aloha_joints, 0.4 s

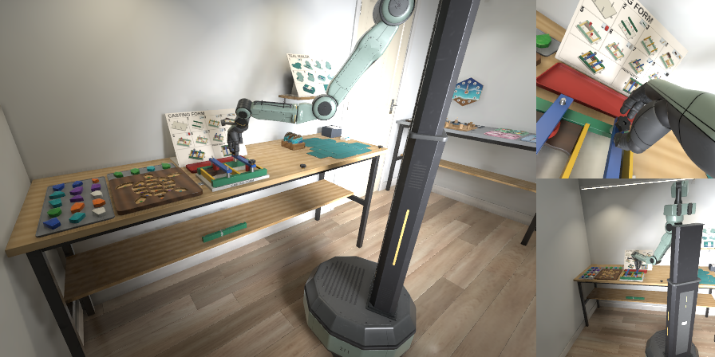R joints -22 26 68 -34 -76 64, 705 137 103, 1 -2 -100, 77 -63 3, 43, tips 19 25 148, 31 87 150, 8 87 150, -13 48 79. Torso joints 832. Base. Camera -40 1166 488, 43 -81 -39, -88 -47 1
[-0.380, 0.448, 1.186, -0.600, -1.323, 1.120, 0.37, 0.019, 0.025, 0.148, 0.031, 0.087, 0.150, 0.008, 0.087, 0.150, -0.013, 0.048, 0.079, 0.832, 0.000, 0.000, 0.000]

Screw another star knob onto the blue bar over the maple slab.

[-0.278, 0.341, 1.355, -0.317, -1.102, 0.515, 0.37, 0.019, 0.026, 0.148, 0.030, 0.087, 0.150, 0.008, 0.087, 0.149, -0.014, 0.048, 0.079, 0.832, 0.000, 0.000, 0.000]
